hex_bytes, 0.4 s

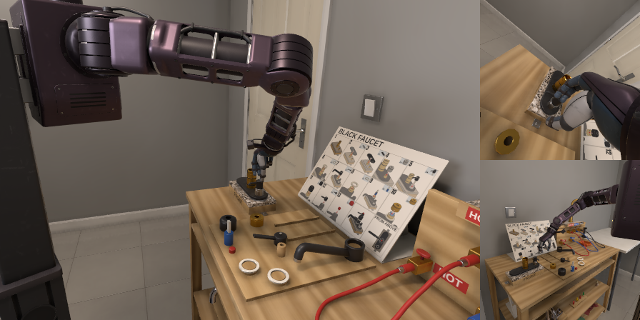R 70 327 846, -3 100 4, -24 -4 97, 36, tips 13 15 105, 20 63 105, 5 63 106, -9 34 55, -18 33 50. Base. Camera 474, 1 31 95, 100 -3 0

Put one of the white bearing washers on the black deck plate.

8267C57F28008008008CA800800800800800800800800800800800800800800800800800800
